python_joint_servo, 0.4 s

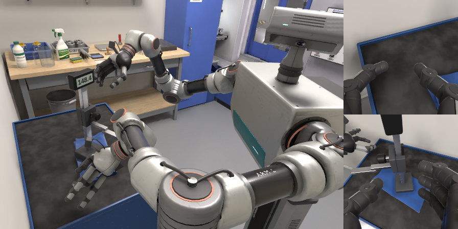R joints 47 37 -7 120 78 -92 88, 622 -256 1250, 51 66 -55, 79 -61 0, 51, tips 0 -35 145, 23 34 147, 0 34 147, -23 34 146. L joints 93 23 -98 99 -142 76 -1, 683 66 1074, 80 1 -59, 2 -100 1, 37, tips 0 28 145, 23 -103 129, 0 -26 146, -23 -103 129. Torso joints 768. Base. Camera 510 616 1624, -15 -85 -51, -99 14 7
right.servo_j([0.815, 0.649, -0.127, 2.092, 1.360, -1.603, 1.534])
right.gripper.move(0.051)
right.move_thumb(0.000, -0.035, 0.145)
right.move_index(0.023, 0.034, 0.147)
right.move_middle(0.000, 0.034, 0.147)
right.move_ring(-0.023, 0.034, 0.146)
left.servo_j([1.631, 0.398, -1.704, 1.734, -2.478, 1.321, -0.026])
left.gripper.move(0.037)
left.move_thumb(0.000, 0.028, 0.145)
left.move_index(0.023, -0.103, 0.129)
left.move_middle(0.000, -0.026, 0.146)
left.move_ring(-0.023, -0.103, 0.129)
torso.move(0.768)
base.move(0.000, 0.000, 0.000)

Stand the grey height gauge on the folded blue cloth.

finish()
